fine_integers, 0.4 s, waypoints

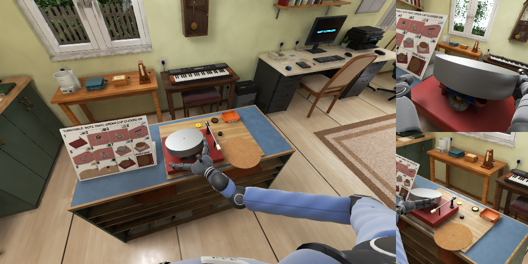R 664 -21 980, 85 48 -23, 52 -85 12, 152, tips 0 -111 163, 15 118 160, -15 117 161. Base. Head -7 46. Camera 134 -18 1680, 69 -8 -72, -12 -99 -1
66365,-2117,97987,-21685,-7273,-17813,15230,0,-11087,16345,1517,11823,16013,-1517,11655,16106,0,0,0,-1179,7994

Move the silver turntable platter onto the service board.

65025,-2229,97629,-20315,-8894,-17185,15230,0,-11075,16335,1517,11182,16492,-1517,11064,16453,3,3,4,-1175,7992
